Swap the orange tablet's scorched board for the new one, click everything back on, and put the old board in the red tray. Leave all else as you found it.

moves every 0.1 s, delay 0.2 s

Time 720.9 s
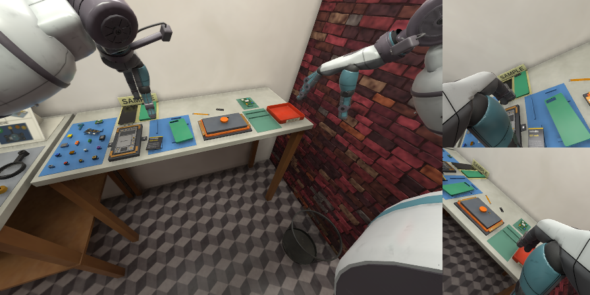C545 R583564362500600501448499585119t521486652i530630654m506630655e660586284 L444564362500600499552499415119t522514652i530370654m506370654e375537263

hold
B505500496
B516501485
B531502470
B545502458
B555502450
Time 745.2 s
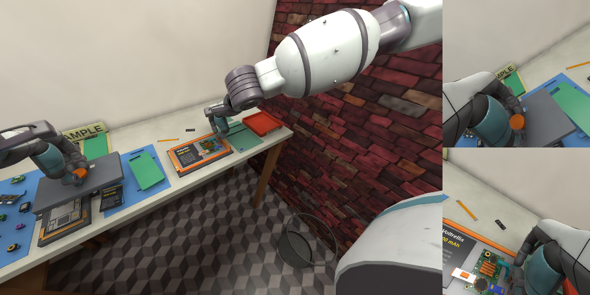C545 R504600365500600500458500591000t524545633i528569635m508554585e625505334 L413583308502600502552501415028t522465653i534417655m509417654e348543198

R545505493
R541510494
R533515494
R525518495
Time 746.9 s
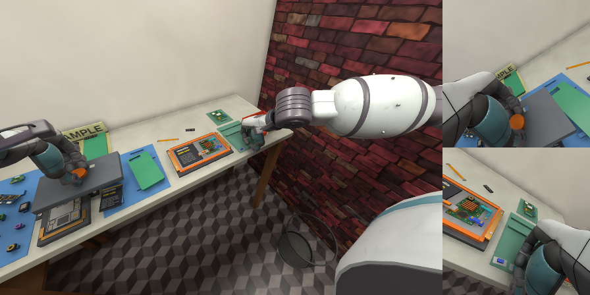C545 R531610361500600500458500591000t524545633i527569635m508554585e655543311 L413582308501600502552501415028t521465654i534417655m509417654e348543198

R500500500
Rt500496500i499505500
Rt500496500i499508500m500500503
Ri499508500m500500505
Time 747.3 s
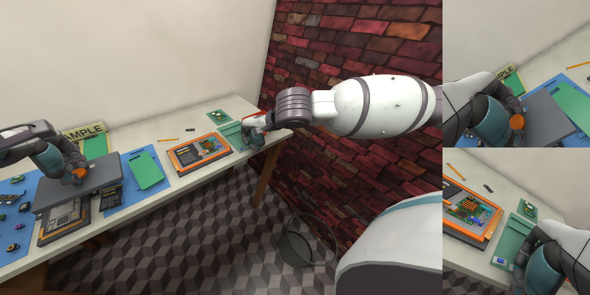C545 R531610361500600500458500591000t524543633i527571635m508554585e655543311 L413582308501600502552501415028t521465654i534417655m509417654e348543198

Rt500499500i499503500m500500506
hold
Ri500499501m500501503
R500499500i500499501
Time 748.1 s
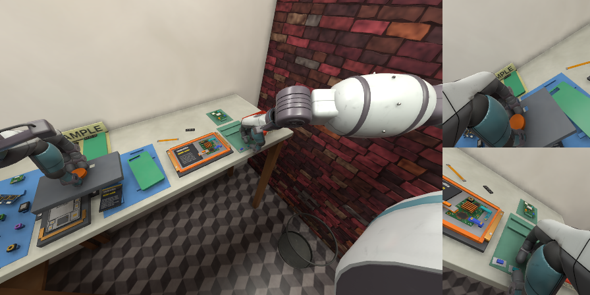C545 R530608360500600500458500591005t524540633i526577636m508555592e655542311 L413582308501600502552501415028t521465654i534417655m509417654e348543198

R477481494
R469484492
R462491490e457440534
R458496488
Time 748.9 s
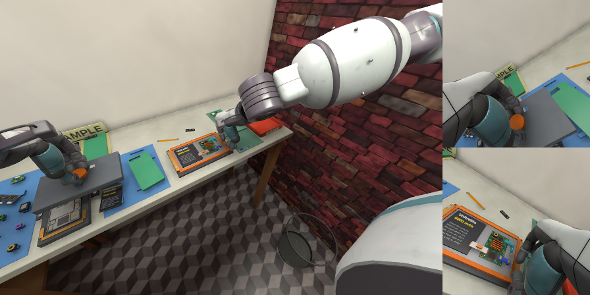C545 R502600353501600500458500591005t524540633i526576636m508555592e621503335 L413582308501600502552501415028t521465654i534417655m509417654e348543198

R468508491
R478510493
R488510496
R496508498
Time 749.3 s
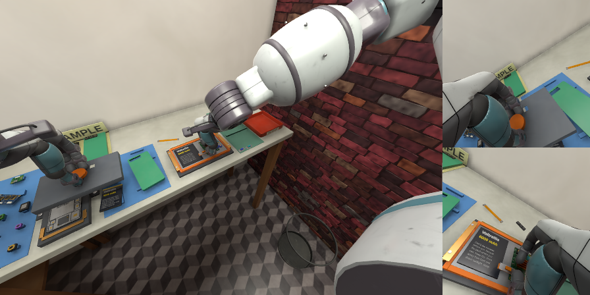C545 R488603349500600500459500591005t524540633i526576636m508555592e601496344 L413583308501600502552501415028t521465654i534417655m509417654e348543198

R499505500
R500504500
hold
hold
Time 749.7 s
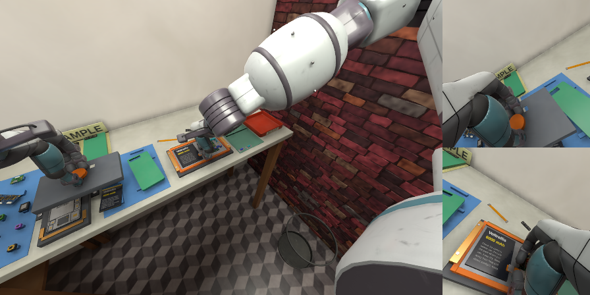C545 R486606348500600500459500591005t524540633i526576636m508555592e598497345 L413582308501600502552501415028t521465654i534417655m509417654e348543198

hold
Rt500502500i500497500
Rt501505500i501495500
Ri501495500
Rt500504500i501495500
Rt500498500i501495500
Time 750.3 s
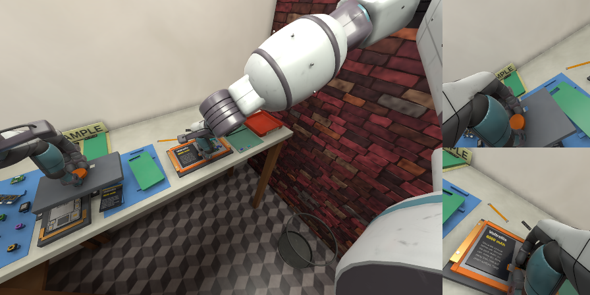C545 R486606348500600500459500591000t524543633i527573636m508555592e598497345 L413582308501600502552501415028t521465654i534417655m509417654e348543198

Ri501495500
Rt500500499i500499499 L500500500
Rt500504498i500499498m500500498
Ri500499498m500499496
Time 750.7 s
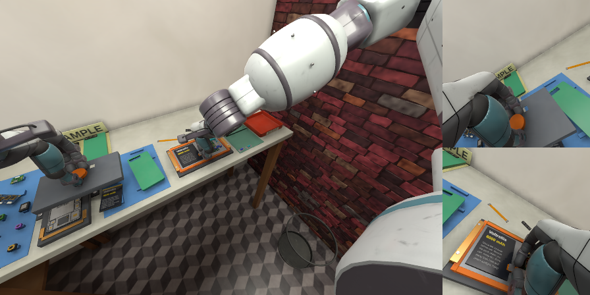C545 R486606348500600500459500591000t524542633i528567636m508555593e598497345 L413582308501600502552501415028t521465654i534417655m509417654e348543198

R500498500t500505499i500497499
R500496500m500500496
R500493500m500500496
R500490500t501504498i501496498
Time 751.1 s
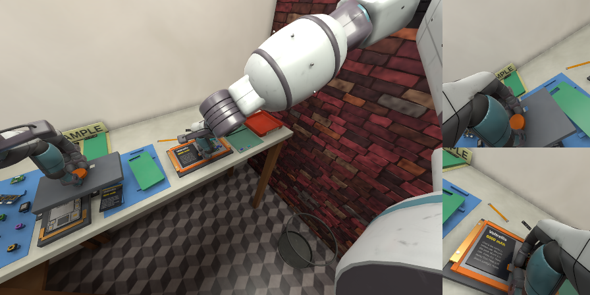C545 R487606348500600500459500591000t524544633i527568636m509554589e598497345 L413582308501600502552501415028t521465654i534417655m509417654e348543198

R501487500t501504498i501496498m500500498
R500489500
R500491500
R500494500
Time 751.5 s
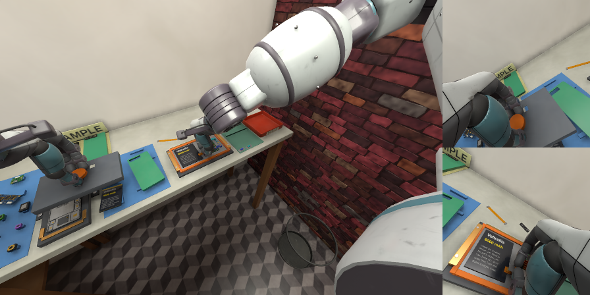C545 R487602348500600500459500591000t524545633i528568636m509554585e600495344 L413582308501600502552501415028t521465654i534417655m509417654e348543198

hold
hold
hold
R505500502
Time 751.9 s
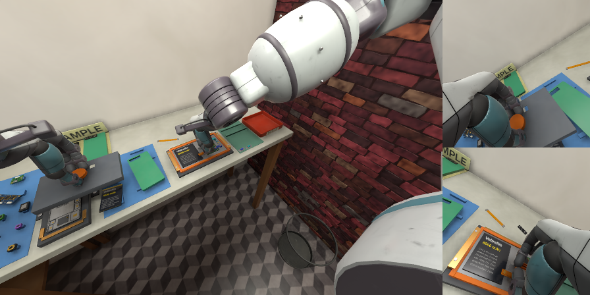C545 R487600348500600500459500591000t524545633i528568636m509554585e601494343 L413582308501600502552501415028t521465654i534417655m509417654e348543198

R511500504
R521500507
R531501510e541516486
R540500513500501500500e554524480
R546500515e560532474
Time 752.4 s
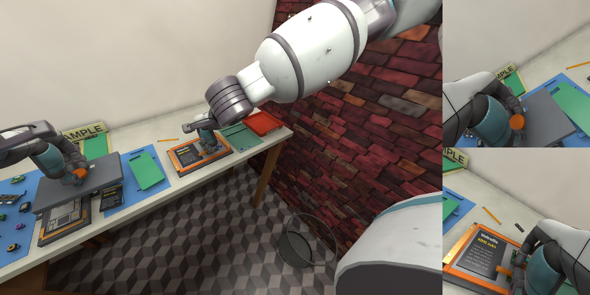C545 R493600350500600500459500591000t524545633i528568636m509554585e612498339 L413583308501600503552501415028t521465654i534417655m509417654e348543198

R549500516500501499500e563538469
R549501516
R545502515
R541503514500501500500
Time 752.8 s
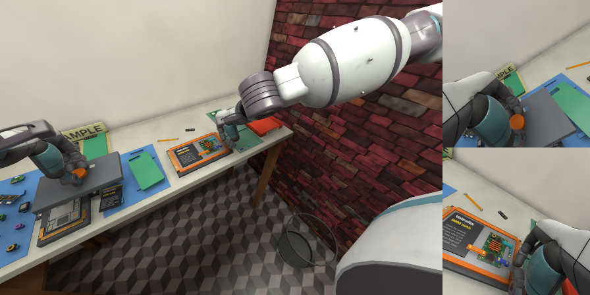C545 R510599356500600500460500591000t524545633i528568636m509554585e632509330 L413582308501600503552501415028t521465654i534417655m509417654e348543198

R538507513
R535512511
R528516509
R520518507
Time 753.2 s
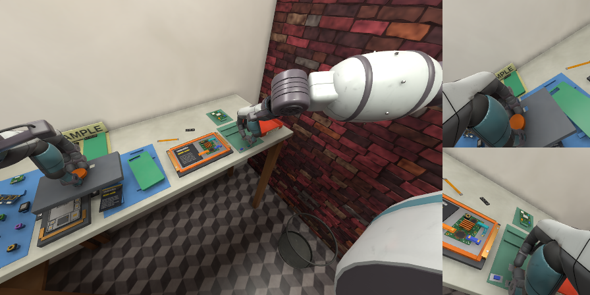C545 R530602363499600500460500592000t524545633i528568636m509554585e656544310 L413582308501600503552501415028t521465654i534417655m509417654e348543198

R513516504
R506512502
R502507501
R501504500
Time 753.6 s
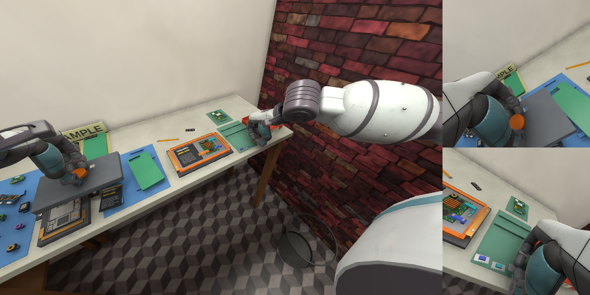C545 R538608365500600500461500592000t524545633i528568636m509554585e659557303 L413582308501600502552501415028t521465654i534417655m509417654e348543198

R500502500
hold
hold
Rt501503499i500497498
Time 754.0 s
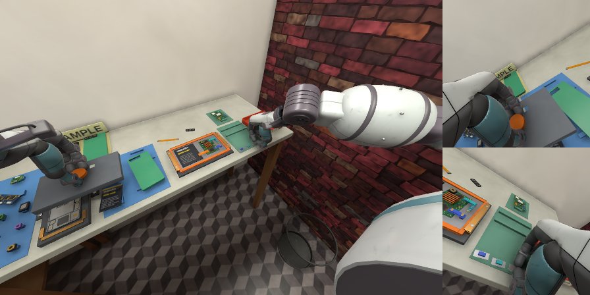C545 R539610366500600500461500592000t524545633i528568636m509554585e659557303 L413582308501600502552501415028t521465654i534417655m509417654e348543198

Rt500501500i500499500
Rt500499500i500501500
hold
Rt500498500i500502500
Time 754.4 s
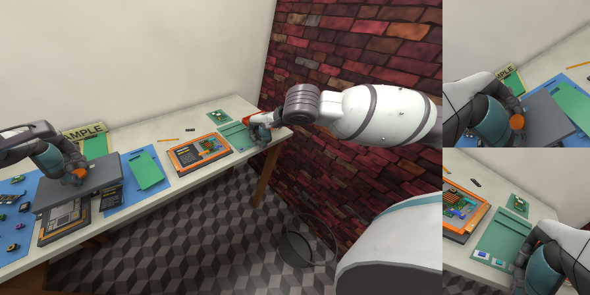C545 R539610366500600500461500592000t524545633i527568636m509554585e659557303 L413582308501600502552501415028t521465654i534417655m509417654e348543198

hold
Rt500495500i499505501
Ri499509501m500500503
Rt501498500i499510500m500500505
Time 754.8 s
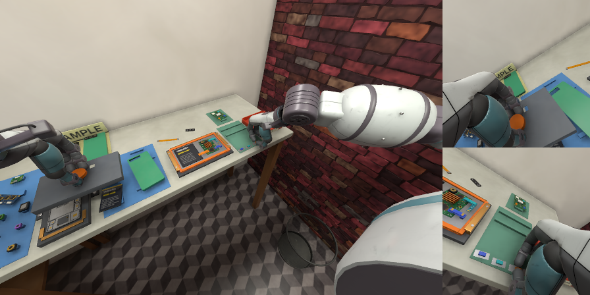C545 R539610366500600500461500592000t523543633i528569635m509554585e659557303 L413582308501600502552501415028t521465654i534417655m509417654e348543198

Rt501501500i499508500m500500506
Ri499505500m500500505
hold
R500499500i499500501
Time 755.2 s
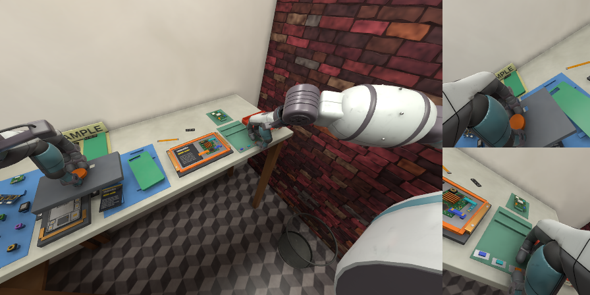C545 R539610366500600500461500592006t524540633i527579635m509554590e659557303 L413582308501600502552501415028t521465654i534417655m509417654e348543198

R499495500
R496490499i500498501
R491484499i501497500
R484480498i501497500
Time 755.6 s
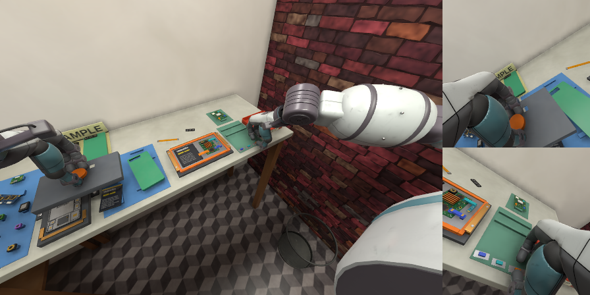C545 R538609365500600500461500592006t524541633i526579636m509554592e659556304 L413582308501600502552501415028t521465654i534417655m509417654e348543198

R475482497
R467486495e472428536
R461492494500501500500e461429539
R458498493e455438538
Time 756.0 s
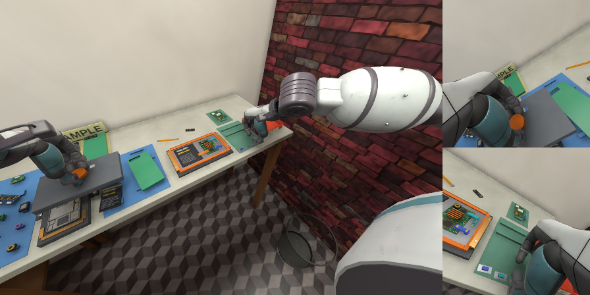C545 R530601364500600500461500592004t524541633i527576636m509554592e652533315 L413582308501600502552501415028t521465654i534417655m509417654e348543198

R455500494e448446537
R452499493e441453536
R452500492e441462532
R456500492e446472526
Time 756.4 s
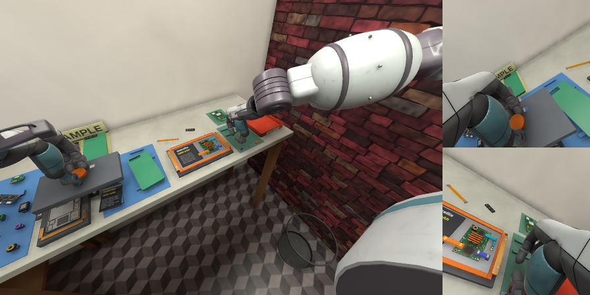C545 R511600361501600500461500592004t524541633i527576636m509554592e629508332 L413582308501600502552501415028t521465654i534417655m509417654e348543198

R466501494
R478500497
R489500498 Lt502490498
R496499499
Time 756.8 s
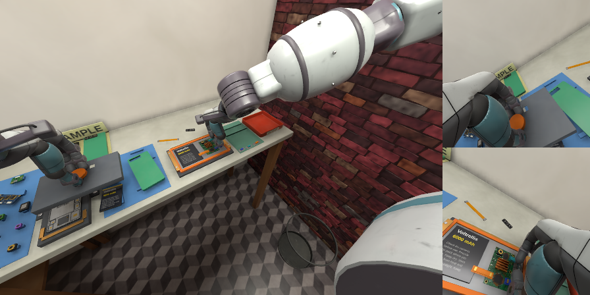C545 R494601358501600500461500592004t524541633i527576636m509554592e610499341 L413583308501600502552501415028t521465654i534417655m509417654e348543198

hold
hold
hold
R500502500t500498500i499502500
